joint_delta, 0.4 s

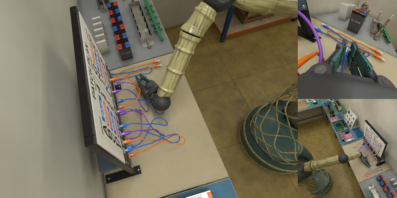R joints 108 29 26 81 63 88 140, 861 -558 863, 10 -93 -34, -99 -10 0, 12. Torso joints 621. Base. Camera 981 39 1757, -11 -46 -88, -89 43 -12

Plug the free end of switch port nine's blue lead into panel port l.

R594559428680293398525488 B500500500
